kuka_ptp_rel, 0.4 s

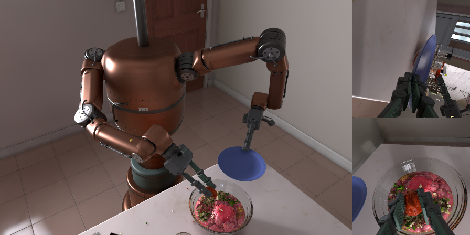R joints 80 -5 -53 55 -106 49 -17, 516 438 150, 12 77 -63, 99 -16 0, 27. L joints 151 94 103 114 -99 -86 93, 207 550 109, 91 -11 -40, 40 -5 92, 4. Torso joints 430. Camera 1181 533 947, -77 -25 -59, -29 96 -2

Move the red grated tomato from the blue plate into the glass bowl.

R: PTP_REL {A1 -3.37, A2 -1.01, A3 -1.58, A4 -2.16, A5 -0.48, A6 -2.94, A7 -2.43}
R: GRIP(27.2)
L: GRIP(0.3)
